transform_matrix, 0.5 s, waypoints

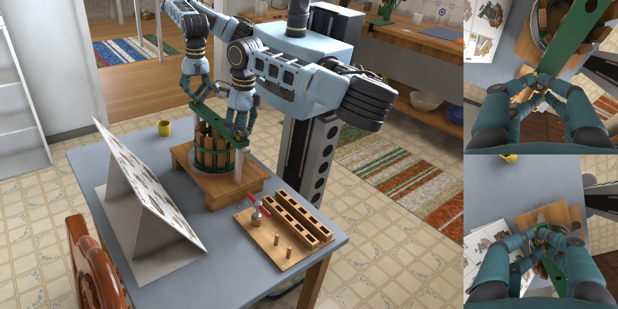R 339 -123 250, 0 0 -100, -94 33 0, 0, tips 18 -14 130, 19 2 129, -19 15 130, -19 -1 128. L 338 128 249, 0 0 -100, -87 -50 0, 0, tips 19 2 128, 19 -14 130, -19 -3 129, -19 13 130. Base. Camera 808 749 734, -47 -66 -59, -83 56 4
right matrix: -0.333 -0.943 0.004 0.339 -0.943 0.333 0.004 -0.123 -0.005 -0.002 -1.000 0.250; gripper: 0.000; thumb: 0.018 -0.014 0.130; index: 0.019 0.002 0.129; middle: -0.019 0.015 0.130; ring: -0.019 -0.001 0.128
left matrix: 0.497 -0.868 -0.004 0.338 -0.868 -0.497 0.001 0.128 -0.003 0.003 -1.000 0.249; gripper: 0.000; thumb: 0.019 0.002 0.128; index: 0.019 -0.014 0.130; middle: -0.019 -0.003 0.129; ring: -0.019 0.013 0.130
base: 0.000 0.000 0.000

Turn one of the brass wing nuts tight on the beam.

right matrix: -0.597 -0.802 0.004 0.339 -0.802 0.597 0.004 -0.122 -0.006 -0.001 -1.000 0.250; thumb: 0.018 -0.001 0.124; index: 0.019 -0.014 0.119; middle: -0.019 -0.005 0.121; ring: -0.019 0.014 0.119
left matrix: 0.221 -0.975 -0.004 0.338 -0.975 -0.221 0.002 0.128 -0.003 0.003 -1.000 0.250; thumb: 0.019 -0.007 0.123; index: 0.019 0.005 0.121; middle: -0.019 0.012 0.120; ring: -0.019 -0.007 0.120
